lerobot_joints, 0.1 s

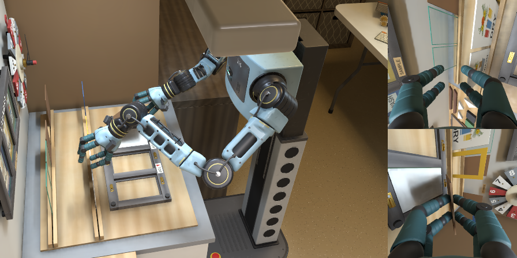R joints -5 34 -39 138 -22 -73 53, 445 -143 140, 85 0 -52, 52 0 85, 0, tips 19 -10 129, 19 6 129, -19 9 129, -19 -7 129. L joints 46 25 -41 96 21 -82 39, 638 149 203, 68 -1 -73, -73 1 -68, 29, tips 19 23 131, 19 -23 131, -19 -22 131, -19 23 131. Torso joints 708. Base. Camera 628 1214 1233, -22 -72 -65, -97 24 6
{"right_j1.pos": -4.8, "right_j2.pos": 33.9, "right_j3.pos": -38.7, "right_j4.pos": 137.8, "right_j5.pos": -22.4, "right_j6.pos": -72.8, "right_j7.pos": 53.0, "right_grip.pos": 0, "right_thumb_x.pos": 18.6, "right_thumb_y.pos": -9.6, "right_thumb_z.pos": 129.2, "right_index_x.pos": 18.6, "right_index_y.pos": 5.9, "right_index_z.pos": 129.2, "right_middle_x.pos": -18.6, "right_middle_y.pos": 8.5, "right_middle_z.pos": 128.9, "right_ring_x.pos": -18.6, "right_ring_y.pos": -6.6, "right_ring_z.pos": 129.2, "left_j1.pos": 45.9, "left_j2.pos": 24.5, "left_j3.pos": -40.6, "left_j4.pos": 96.3, "left_j5.pos": 20.9, "left_j6.pos": -82.3, "left_j7.pos": 39.4, "left_grip.pos": 26, "left_thumb_x.pos": 18.6, "left_thumb_y.pos": 22.9, "left_thumb_z.pos": 130.8, "left_index_x.pos": 18.6, "left_index_y.pos": -22.8, "left_index_z.pos": 131.2, "left_middle_x.pos": -18.6, "left_middle_y.pos": -22.5, "left_middle_z.pos": 131.2, "left_ring_x.pos": -18.6, "left_ring_y.pos": 23.0, "left_ring_z.pos": 131.2, "t1.pos": 708.3, "forward.pos": 0.0, "left.pos": 0.0, "turn_left.pos": 0.0}

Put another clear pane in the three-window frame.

{"right_j1.pos": -8.9, "right_j2.pos": 33.8, "right_j3.pos": -43.4, "right_j4.pos": 136.9, "right_j5.pos": -33.3, "right_j6.pos": -68.8, "right_j7.pos": 58.3, "right_grip.pos": 0, "right_thumb_x.pos": 18.6, "right_thumb_y.pos": -5.6, "right_thumb_z.pos": 127.6, "right_index_x.pos": 18.6, "right_index_y.pos": 0.0, "right_index_z.pos": 126.4, "right_middle_x.pos": -18.6, "right_middle_y.pos": 1.7, "right_middle_z.pos": 125.9, "right_ring_x.pos": -18.6, "right_ring_y.pos": 1.0, "right_ring_z.pos": 125.5, "left_j1.pos": 50.3, "left_j2.pos": 20.1, "left_j3.pos": -41.3, "left_j4.pos": 80.1, "left_j5.pos": 19.3, "left_j6.pos": -70.7, "left_j7.pos": 35.3, "left_grip.pos": 26, "left_thumb_x.pos": 18.6, "left_thumb_y.pos": 23.5, "left_thumb_z.pos": 130.8, "left_index_x.pos": 18.6, "left_index_y.pos": -23.0, "left_index_z.pos": 130.9, "left_middle_x.pos": -18.6, "left_middle_y.pos": -23.6, "left_middle_z.pos": 131.3, "left_ring_x.pos": -18.6, "left_ring_y.pos": 23.3, "left_ring_z.pos": 131.2, "t1.pos": 708.7, "forward.pos": 0.0, "left.pos": 0.0, "turn_left.pos": 0.0}
